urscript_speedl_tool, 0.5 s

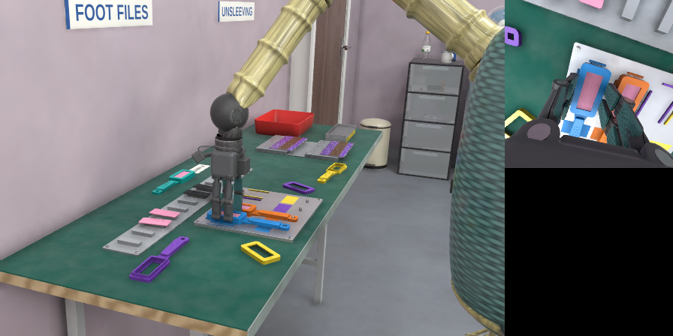R -47 465 1192, -1 100 0, 35 1 94, 45. Camera 503, 1 29 96, 100 -3 0

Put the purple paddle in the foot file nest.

speedl(in_tool([0.000, 0.000, 0.004, 0.00, 0.00, 0.00]), a=5)
rq_move(117)
